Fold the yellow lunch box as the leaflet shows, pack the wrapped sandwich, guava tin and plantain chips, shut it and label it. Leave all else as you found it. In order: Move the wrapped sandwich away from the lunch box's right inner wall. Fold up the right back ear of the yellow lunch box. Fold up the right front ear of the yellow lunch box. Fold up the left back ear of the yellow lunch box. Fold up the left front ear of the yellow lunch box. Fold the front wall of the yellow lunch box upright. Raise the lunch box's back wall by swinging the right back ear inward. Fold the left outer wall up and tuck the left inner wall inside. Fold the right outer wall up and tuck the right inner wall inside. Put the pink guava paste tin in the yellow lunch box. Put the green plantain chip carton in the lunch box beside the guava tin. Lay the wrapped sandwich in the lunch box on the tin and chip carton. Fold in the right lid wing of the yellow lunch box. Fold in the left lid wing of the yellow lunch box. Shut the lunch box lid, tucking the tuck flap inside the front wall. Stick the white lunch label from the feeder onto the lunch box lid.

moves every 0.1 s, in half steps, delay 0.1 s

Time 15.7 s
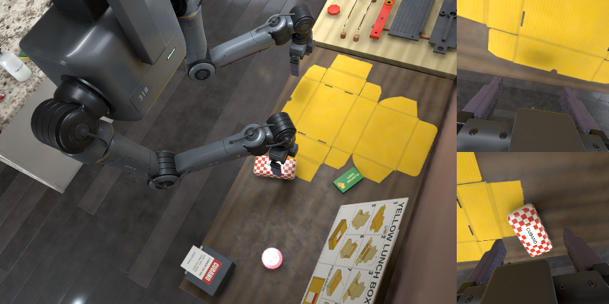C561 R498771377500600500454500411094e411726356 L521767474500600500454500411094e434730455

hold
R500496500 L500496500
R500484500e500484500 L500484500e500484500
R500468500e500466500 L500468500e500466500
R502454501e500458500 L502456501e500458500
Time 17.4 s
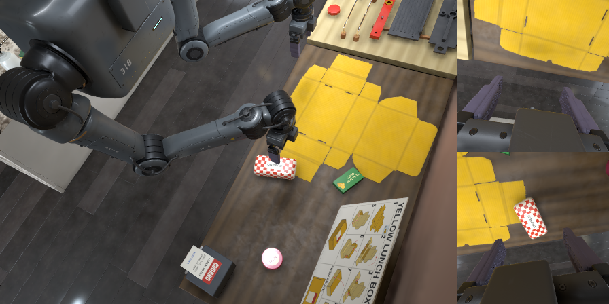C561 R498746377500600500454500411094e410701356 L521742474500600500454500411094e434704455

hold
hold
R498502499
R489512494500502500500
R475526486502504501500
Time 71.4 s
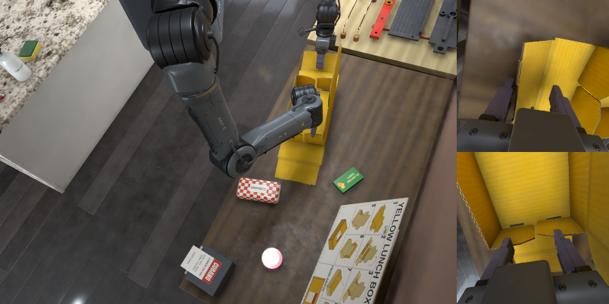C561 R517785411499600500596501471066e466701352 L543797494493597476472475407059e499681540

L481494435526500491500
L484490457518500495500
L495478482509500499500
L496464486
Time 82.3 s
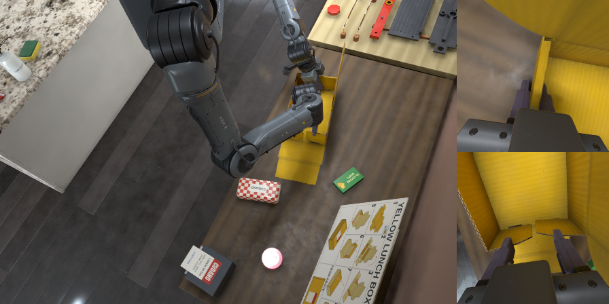C561 R518785412501600500596499471064e467701351 L541799470540591494472506404014e495687535

L503510503508500496505
L503518503
L503522505
L503528505
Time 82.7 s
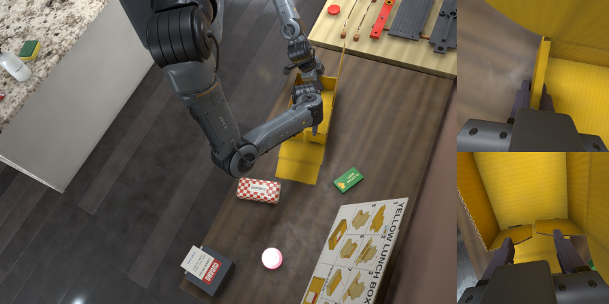C561 R518785412501600500596499471064e467700351 L541800470540591493471505404014e494687534

L503532505
L501534504507498498510
L501532504507498498504
hold
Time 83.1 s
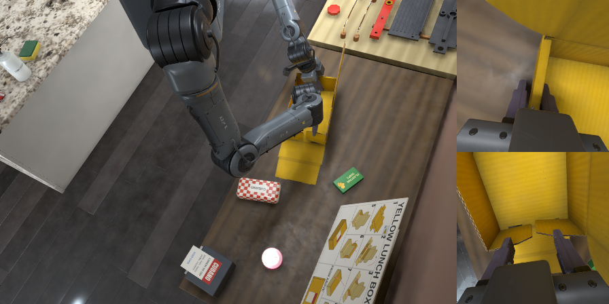C561 R518785412501600500596499471064e467701351 L541801470539592495471507404026e494688533

hold
hold
L504524499
hold
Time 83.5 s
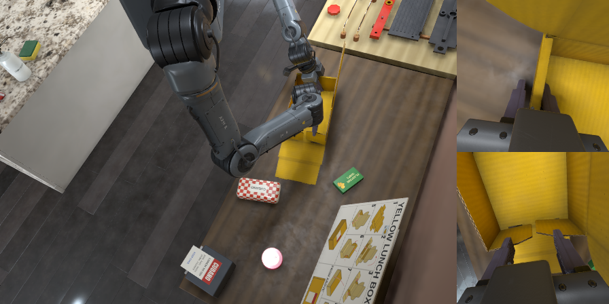C561 R518785412501600500596499471064e467701351 L541801470538592495470507405020e495688533

hold
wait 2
L506508500501496490500
L506494500502498488495
L506492500
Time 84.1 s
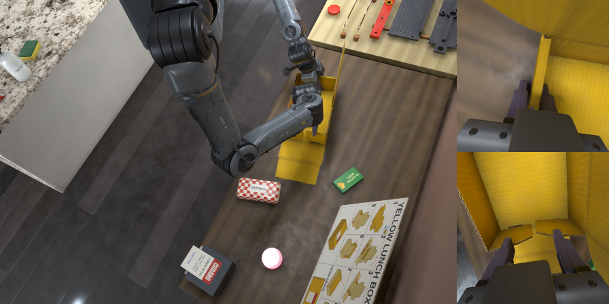C561 R518785412501600500596500471064e467701351 L542800470540591496471508405020e494688534

L504498499500498492495
hold
hold
L500502500501500498495
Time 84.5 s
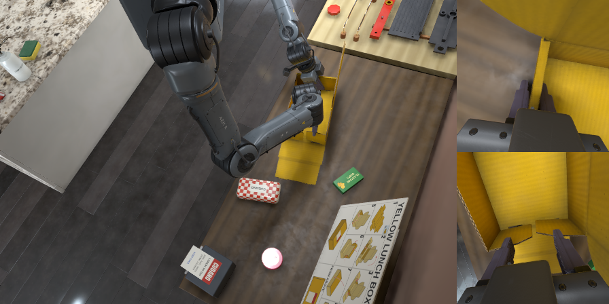C561 R518785412501600500596500471064e467701351 L542800470542591495472508404017e494687534

hold
L500502500503500497495
L502502501505500497500
R500518492 L503504505510500495500
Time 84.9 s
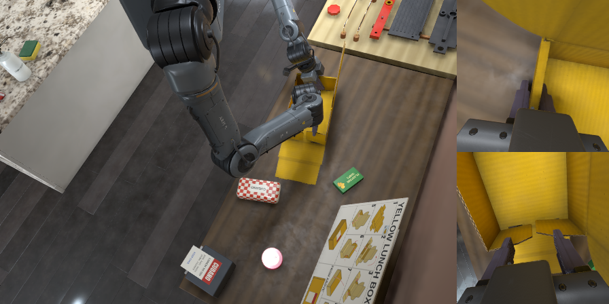C561 R518785412501600500596500471064e467701351 L542800470542591494472507404016e494687534

L504506508516500495500
L504512508516498495500
L502518507
L502524507
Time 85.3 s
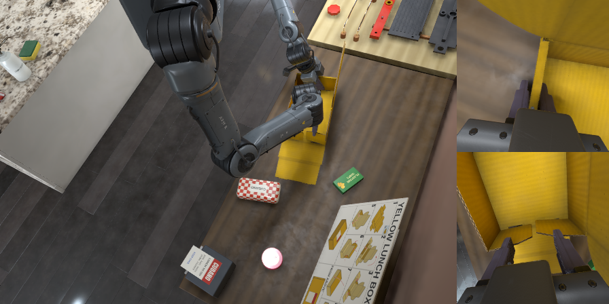C561 R518785412501600500596499471064e467700351 L542800470543590497472510405017e494688533

L502528507512498495505
L502532507
L502534507
L502534507
